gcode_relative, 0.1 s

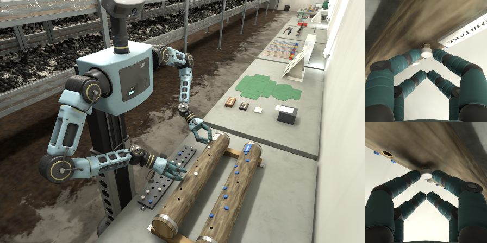R 391 -81 139, 84 35 -41, -53 71 -47, 15, tips 19 -15 131, 19 16 132, -19 8 131, -19 -8 131. L 392 206 138, 84 -35 -41, 52 71 47, 15, tips 19 17 130, 19 -15 131, -19 -7 131, -19 9 131. Base. Camera 720 -733 898, -38 74 -55, 88 47 3

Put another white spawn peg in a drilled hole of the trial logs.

T1 G91 G1 X-0.2 Y-2.6 Z4.6 A0.0 B0.0 C0.0 S28.6
T1 M100 (index) 0.0 2.1 -0.4
T1 M100 (middle) 0.0 3.9 0.0
T1 M100 (ring) 0.0 -4.0 0.1
T2 G91 G1 X-0.4 Y2.7 Z4.7 A0.0 B0.0 C0.0 S27.5
T2 M100 (index) 0.0 -1.6 0.1
T2 M100 (middle) 0.0 -5.0 0.0
T2 M100 (ring) 0.0 3.4 0.0
